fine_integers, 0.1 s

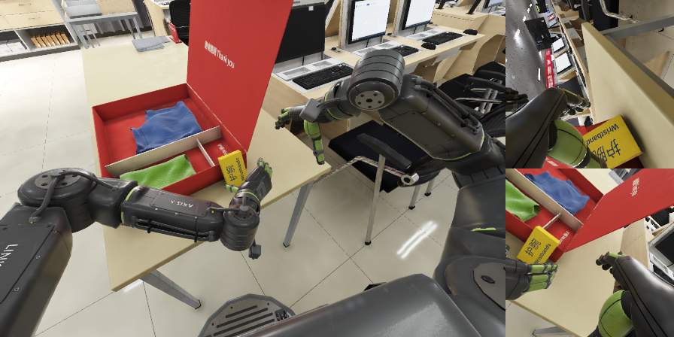R 420 -233 193, 0 0 -100, 96 27 0, 96, tips 15 -30 112, 21 124 113, 4 124 113, -13 124 110, -29 120 89. L 440 -100 74, 85 23 -48, -27 96 0, 96, tips 15 10 124, 21 -102 126, 4 -103 126, -12 -104 122, -28 -102 104. Base. Head -16 49. Camera 97 -24 520, 63 -18 -75, -28 -96 0
41990,-23263,19268,-18975,-25003,-45,9600,1510,-3015,11199,2112,12377,11278,440,12398,11334,-1274,12436,11003,-2905,12017,8921,43983,-9951,7361,-2817,20532,1631,9600,1458,965,12361,2133,-10153,12562,361,-10306,12554,-1228,-10386,12153,-2786,-10214,10352,0,0,0,-2786,8488

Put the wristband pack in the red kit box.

41994,-23238,19276,-18990,-25011,-54,9600,1515,-3060,11201,2111,12409,11182,438,12314,11413,-1263,12395,11041,-2882,11942,8997,44053,-9923,7002,-2742,20146,1699,9595,1462,927,12433,2136,-10364,12549,365,-10293,12551,-1252,-10328,12161,-2782,-10211,10355,-3,9,-1,-2780,8488
